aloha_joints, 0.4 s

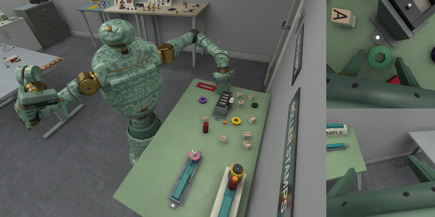R joints 12 77 62 137 -132 118 -33, 377 -403 386, 87 3 -49, 25 -88 40, 110. L joints 106 117 -108 119 -111 72 -41, 321 519 33, 32 -13 -94, -37 -93 1, 65. Torso joints 269. Base. Camera 962 -195 805, -66 27 -70, 48 87 -12
[1.845, 2.039, -1.877, 2.075, -1.937, 1.256, -0.710, 0.59, 0.217, 1.336, 1.074, 2.400, -2.297, 2.061, -0.567, 1.00, 0.269, 0.000, 0.000, 0.000]

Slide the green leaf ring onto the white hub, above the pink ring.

[1.844, 2.022, -1.938, 2.050, -1.923, 1.182, -0.710, 0.59, 0.217, 1.336, 1.075, 2.400, -2.298, 2.062, -0.568, 1.00, 0.269, 0.000, 0.000, 0.000]
